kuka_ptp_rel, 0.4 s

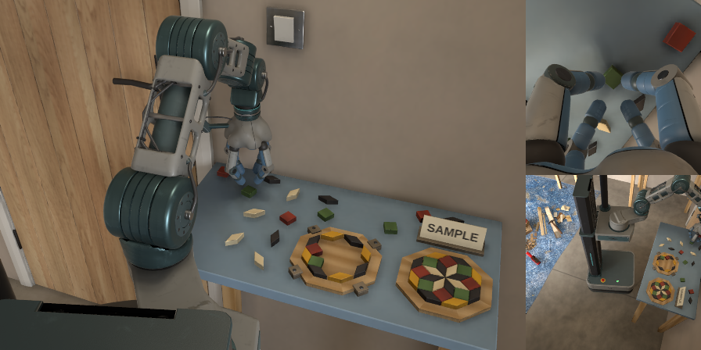R joints -23 36 38 91 0 51 23, 637 -37 863, 0 0 -100, 81 -59 0, 35, tips 0 -27 158, 27 0 158, 0 27 158, -27 0 158. Torso joints 583. Base. Camera -432 -164 1626, 81 7 -58, 8 -100 -1

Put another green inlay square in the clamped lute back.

PTP_REL {A1 0.39, A2 -0.54, A3 3.83, A4 0.89, A5 0.05, A6 -4.70, A7 -3.07}
GRIP(35.6)
